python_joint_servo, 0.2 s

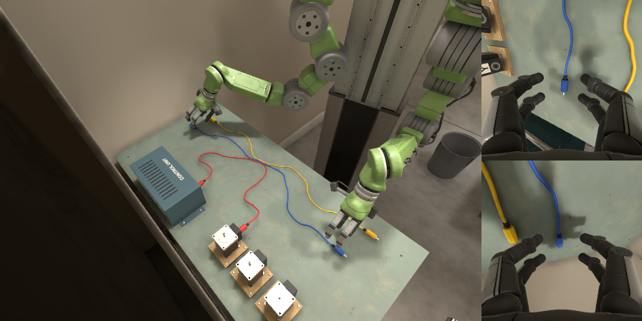R joints 62 -32 56 88 150 101 93, 291 -571 62, 25 -40 -88, 96 -4 29, 57, tips 19 -36 146, 18 37 146, -18 36 147, -18 -36 146. L joints -8 -39 47 107 146 106 144, 438 149 63, 45 -6 -89, -88 15 -45, 56, tips 19 36 146, 18 -36 146, -18 -36 146, -18 36 146. Torso joints 748. Base. Camera 844 163 814, -48 -44 -76, -60 79 -8
right.servo_j([1.074, -0.555, 0.974, 1.538, 2.625, 1.760, 1.628])
right.gripper.move(0.057)
right.move_thumb(0.019, -0.036, 0.146)
right.move_index(0.018, 0.037, 0.146)
right.move_middle(-0.018, 0.036, 0.147)
right.move_ring(-0.018, -0.036, 0.146)
left.servo_j([-0.132, -0.682, 0.823, 1.861, 2.556, 1.851, 2.520])
left.gripper.move(0.056)
left.move_thumb(0.019, 0.036, 0.146)
left.move_index(0.018, -0.036, 0.146)
left.move_middle(-0.018, -0.036, 0.146)
left.move_ring(-0.018, 0.036, 0.146)
torso.move(0.748)
base.move(0.000, 0.000, 0.000)

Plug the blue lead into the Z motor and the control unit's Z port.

right.servo_j([1.070, -0.550, 0.972, 1.533, 2.624, 1.758, 1.633])
right.gripper.move(0.056)
right.move_ring(-0.018, -0.037, 0.146)
left.move_index(0.018, -0.037, 0.146)
left.move_ring(-0.018, 0.037, 0.146)
